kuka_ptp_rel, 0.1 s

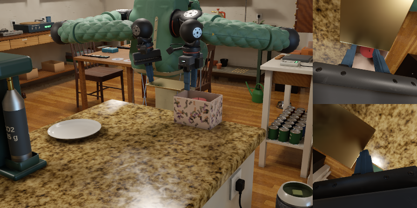R joints 90 -3 -85 88 -91 85 -133, 648 362 155, 0 17 -98, 70 -71 -12, 0. L joints 67 80 -59 112 90 -99 -59, 647 546 155, 0 -2 -100, -100 0 0, 40. Torso joints 692. Camera 1833 1196 533, -78 -54 -32, -56 83 -3

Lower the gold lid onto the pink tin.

R: PTP_REL {A1 0.01, A2 -2.04, A3 -0.03, A4 -2.13, A5 -0.12, A6 -0.35, A7 0.00}
L: PTP_REL {A1 -0.46, A2 1.15, A3 0.23, A4 -1.19, A5 0.15, A6 0.34, A7 -2.24}
L: GRIP(40.0)
